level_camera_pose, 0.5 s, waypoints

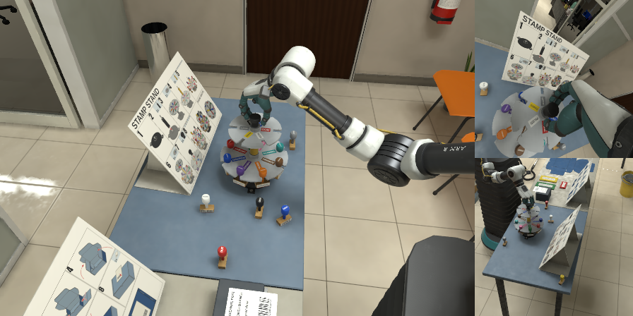R 43 634 793, 1 100 0, -78 0 62, 37, tips 15 21 124, 24 73 125, 6 73 125, -10 41 63, -22 39 58. Base. Camera 888, -1 71 71, 100 1 0
R511659448501600500422500562037t500500500i500500500m500500500r500500500l500500500 B500500500

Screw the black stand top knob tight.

R511659449500600500405500470037t500499500i501500500r500500503
